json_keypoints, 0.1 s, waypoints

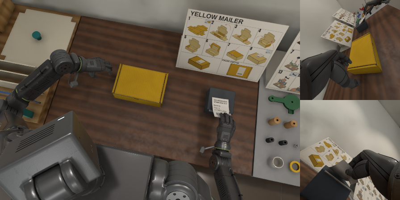R 368 -393 894, 86 0 -50, 50 0 86, 0, tips 13 37 103, 17 44 105, 4 45 105, -10 40 100, -24 41 92. L 436 149 940, 4 -8 -100, -49 87 -9, 50, tips 13 -8 104, 18 -70 106, 4 -71 105, -10 -71 102, -23 -73 92. Base. Camera 104 -131 1830, 28 6 -96, 20 -98 0
{"right": {"points": [264.0, -393.9, 954.2, 362.7, -393.4, 885.2, 372.8, -393.4, 902.5], "thumb": [12.6, 36.6, 103.4], "index": [16.8, 44.5, 105.4], "middle": [3.6, 44.7, 105.5], "ring": [-10.1, 40.0, 100.4], "little": [-23.5, 41.3, 92.1]}, "left": {"points": [430.9, 158.5, 1059.7, 419.0, 180.0, 937.1, 453.1, 119.0, 943.2], "thumb": [12.6, -7.8, 104.3], "index": [17.9, -70.4, 105.6], "middle": [3.5, -70.9, 105.0], "ring": [-10.2, -71.0, 102.3], "little": [-23.0, -72.7, 91.6]}, "base": [0.0, 0.0, 0.000]}

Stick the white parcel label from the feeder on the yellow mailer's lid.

{"right": {"points": [256.5, -395.7, 1004.6, 355.2, -395.2, 935.6, 365.3, -395.1, 952.9], "thumb": [14.3, 50.8, 97.3], "index": [16.5, 32.4, 100.1], "middle": [3.8, 40.4, 103.6], "ring": [-9.4, 41.0, 100.9], "little": [-23.5, 41.1, 92.0]}, "left": {"points": [430.0, 159.1, 1059.9, 418.3, 180.4, 937.2, 452.3, 119.6, 943.4], "thumb": [13.0, -7.5, 103.6], "index": [17.9, -70.5, 105.6], "middle": [3.6, -71.2, 105.1], "ring": [-10.2, -71.1, 102.3], "little": [-22.6, -72.7, 91.3]}, "base": [-0.2, -0.4, 0.000]}
